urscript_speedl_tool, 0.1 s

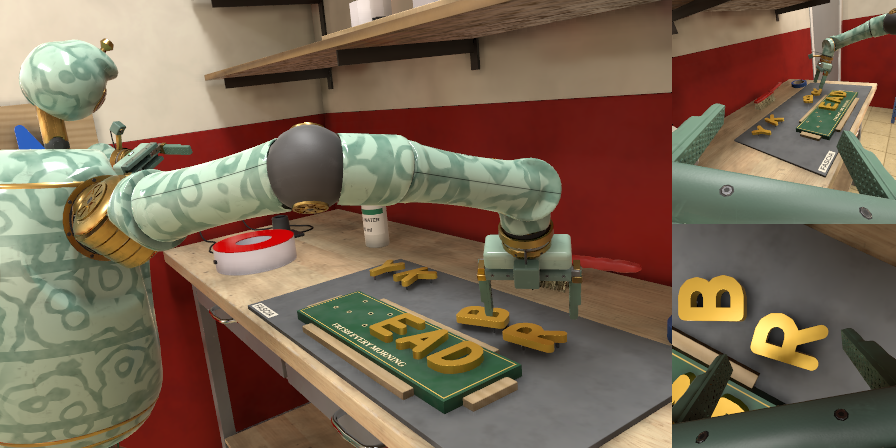R 247 342 772, 12 93 35, 94 1 -35, 107. L -385 112 1251, 91 7 -42, -41 37 -83, 110. Base. Camera 420, -3 23 97, 99 12 0

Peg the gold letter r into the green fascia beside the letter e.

speedl(in_tool([0.000, 0.000, 0.000, 0.01, 0.02, -0.03]), a=5) # right
rq_move(8) # right
speedl(in_tool([0.000, 0.000, 0.000, 0.00, 0.00, 0.00]), a=5) # left
rq_move(0) # left
set_base([0.000, 0.000, 0.00])
